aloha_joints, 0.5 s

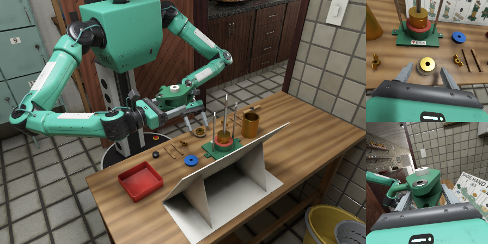R joints 42 56 -39 95 -32 53 -76, 627 -229 323, 21 98 1, 98 -21 -1, 76. L joints 45 31 -84 118 3 -71 -111, 518 12 33, 69 -28 -67, -38 -93 -1, 74. Torso joints 630. Base. Camera 1154 -720 768, -57 57 -59, 72 69 -3
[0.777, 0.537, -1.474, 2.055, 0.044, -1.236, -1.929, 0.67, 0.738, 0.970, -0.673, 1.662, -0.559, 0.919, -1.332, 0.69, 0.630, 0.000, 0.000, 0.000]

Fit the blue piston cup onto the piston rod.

[0.826, 0.492, -1.469, 2.081, 0.110, -1.273, -1.974, 0.67, 0.737, 0.969, -0.671, 1.661, -0.554, 0.919, -1.333, 0.54, 0.630, 0.000, 0.000, 0.000]
